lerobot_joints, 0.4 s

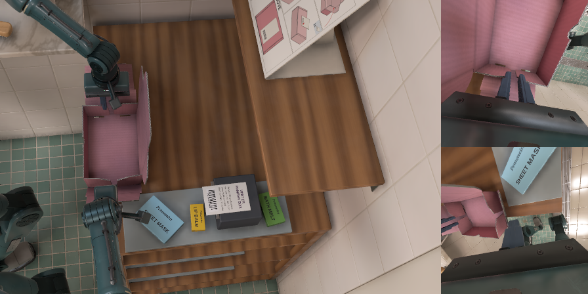R joints 97 48 -118 126 71 -48 103, 381 -108 873, 18 34 -92, -29 -88 -38, 0. L joints 92 37 -115 91 95 -65 -56, 481 178 833, -3 -6 -100, -95 32 1, 16. Torso joints 384. Base. Camera 316 -525 2156, 27 32 -91, 90 -43 11
{"right_j1.pos": 96.7, "right_j2.pos": 48.0, "right_j3.pos": -117.6, "right_j4.pos": 126.0, "right_j5.pos": 71.4, "right_j6.pos": -47.9, "right_j7.pos": 102.6, "right_grip.pos": 0, "left_j1.pos": 92.3, "left_j2.pos": 36.7, "left_j3.pos": -115.2, "left_j4.pos": 91.3, "left_j5.pos": 95.1, "left_j6.pos": -64.7, "left_j7.pos": -56.3, "left_grip.pos": 15, "t1.pos": 384.2, "forward.pos": 0.0, "left.pos": 0.0, "turn_left.pos": 0.0}

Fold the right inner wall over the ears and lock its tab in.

{"right_j1.pos": 97.2, "right_j2.pos": 45.2, "right_j3.pos": -115.9, "right_j4.pos": 124.8, "right_j5.pos": 73.3, "right_j6.pos": -49.0, "right_j7.pos": 103.5, "right_grip.pos": 0, "left_j1.pos": 90.9, "left_j2.pos": 36.7, "left_j3.pos": -115.6, "left_j4.pos": 90.7, "left_j5.pos": 93.7, "left_j6.pos": -63.2, "left_j7.pos": -56.3, "left_grip.pos": 11, "t1.pos": 383.9, "forward.pos": -0.1, "left.pos": 0.0, "turn_left.pos": 0.0}
